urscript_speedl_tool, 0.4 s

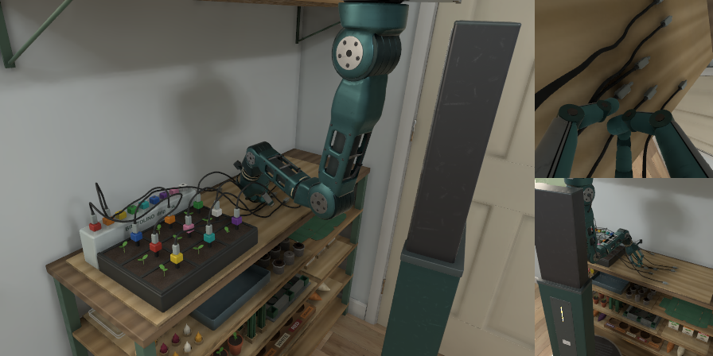R 11 577 1133, 37 77 52, 92 -38 -11, 17, tips 0 -16 153, -11 -6 132, -19 11 152. Base. Camera 1476, 1 41 91, 100 -3 0

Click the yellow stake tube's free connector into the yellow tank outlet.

speedl(in_tool([-0.005, -0.011, 0.043, -0.05, -0.01, -0.07]), a=5)
rq_move(226)
set_thumb([0.000, 0.000, 0.000])
set_index([0.000, 0.000, 0.000])
set_middle([0.000, 0.000, 0.000])
set_base([0.000, 0.000, 0.000])
